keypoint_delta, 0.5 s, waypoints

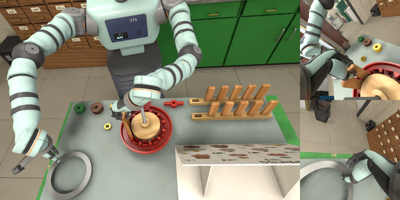R -410 627 220, 20 96 -21, -66 29 69, 31, tips 13 17 105, 20 61 105, 6 61 105. L -140 535 329, -3 100 1, 100 3 -4, 8, tips 12 -28 104, 20 -50 105, 5 -49 105. Base. Camera 686, -7 80 60, 100 8 0

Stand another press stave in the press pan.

R500500500497501503503499497t500500500i500500500m500500500 L500505500491500499508500499t500494499i499503499m500504499 B500500500
